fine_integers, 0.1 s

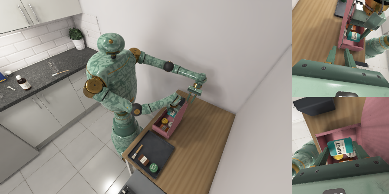R 492 94 106, 1 16 -99, 99 -15 -1, 73. L 584 210 188, -11 -69 -71, -99 14 1, 26. Base. Camera 633 -616 1003, -34 61 -71, 87 48 -1
49178,9404,10566,-22950,-19613,-1743,7334,58419,20952,18819,16186,-18615,6514,2641,0,0,0

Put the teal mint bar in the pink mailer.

49317,9718,6912,-22915,-19680,-1893,6746,58405,20880,18845,16183,-18617,6513,2641,-8,0,0
